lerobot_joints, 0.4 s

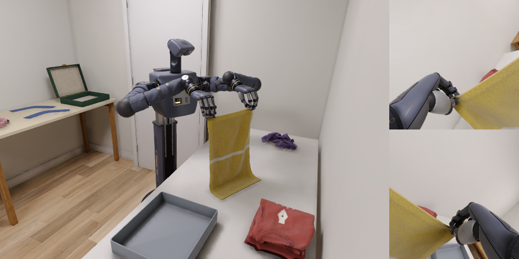R joints 87 42 -66 115 36 -85 65, 614 -144 392, 48 0 -88, 88 0 48, 0, tips 14 47 121, 20 58 126, 4 59 126, -13 52 122, -28 54 110. L joints 95 36 -76 112 37 -85 72, 615 99 391, 48 0 -88, -88 0 -48, 0, tips 16 -46 122, 21 -57 126, 4 -56 125, -13 -50 122, -28 -51 109. Torso joints 707. Base. Camera 1460 -812 742, -77 53 -36, 56 83 2
{"right_j1.pos": 86.8, "right_j2.pos": 41.7, "right_j3.pos": -66.1, "right_j4.pos": 114.7, "right_j5.pos": 35.5, "right_j6.pos": -84.6, "right_j7.pos": 64.5, "right_grip.pos": 0, "right_thumb_x.pos": 14.0, "right_thumb_y.pos": 46.8, "right_thumb_z.pos": 120.9, "right_index_x.pos": 20.3, "right_index_y.pos": 58.5, "right_index_z.pos": 125.7, "right_middle_x.pos": 4.0, "right_middle_y.pos": 58.9, "right_middle_z.pos": 125.8, "right_ring_x.pos": -12.7, "right_ring_y.pos": 51.5, "right_ring_z.pos": 121.5, "right_little_x.pos": -28.0, "right_little_y.pos": 53.9, "right_little_z.pos": 109.6, "left_j1.pos": 94.7, "left_j2.pos": 35.9, "left_j3.pos": -76.0, "left_j4.pos": 112.1, "left_j5.pos": 36.7, "left_j6.pos": -85.2, "left_j7.pos": 72.1, "left_grip.pos": 0, "left_thumb_x.pos": 15.5, "left_thumb_y.pos": -45.5, "left_thumb_z.pos": 121.9, "left_index_x.pos": 21.4, "left_index_y.pos": -57.0, "left_index_z.pos": 126.1, "left_middle_x.pos": 3.6, "left_middle_y.pos": -56.4, "left_middle_z.pos": 125.4, "left_ring_x.pos": -12.8, "left_ring_y.pos": -49.6, "left_ring_z.pos": 122.0, "left_little_x.pos": -28.1, "left_little_y.pos": -51.1, "left_little_z.pos": 109.0, "t1.pos": 706.6, "forward.pos": 0.0, "left.pos": 0.0, "turn_left.pos": 0.0}

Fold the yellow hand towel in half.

{"right_j1.pos": 83.3, "right_j2.pos": 44.4, "right_j3.pos": -66.4, "right_j4.pos": 123.2, "right_j5.pos": 34.9, "right_j6.pos": -88.6, "right_j7.pos": 68.7, "right_grip.pos": 0, "right_thumb_x.pos": 18.1, "right_thumb_y.pos": 66.7, "right_thumb_z.pos": 110.7, "right_index_x.pos": 19.7, "right_index_y.pos": 40.8, "right_index_z.pos": 118.5, "right_middle_x.pos": 4.6, "right_middle_y.pos": 48.9, "right_middle_z.pos": 120.8, "right_ring_x.pos": -12.7, "right_ring_y.pos": 51.5, "right_ring_z.pos": 121.6, "right_little_x.pos": -28.0, "right_little_y.pos": 53.8, "right_little_z.pos": 109.6, "left_j1.pos": 91.7, "left_j2.pos": 37.9, "left_j3.pos": -76.4, "left_j4.pos": 120.5, "left_j5.pos": 36.1, "left_j6.pos": -89.8, "left_j7.pos": 76.6, "left_grip.pos": 0, "left_thumb_x.pos": 18.8, "left_thumb_y.pos": -68.0, "left_thumb_z.pos": 110.3, "left_index_x.pos": 19.7, "left_index_y.pos": -37.9, "left_index_z.pos": 118.0, "left_middle_x.pos": 4.9, "left_middle_y.pos": -48.1, "left_middle_z.pos": 121.3, "left_ring_x.pos": -12.8, "left_ring_y.pos": -49.5, "left_ring_z.pos": 122.0, "left_little_x.pos": -28.0, "left_little_y.pos": -51.0, "left_little_z.pos": 109.0, "t1.pos": 706.5, "forward.pos": 0.0, "left.pos": 0.0, "turn_left.pos": 0.0}
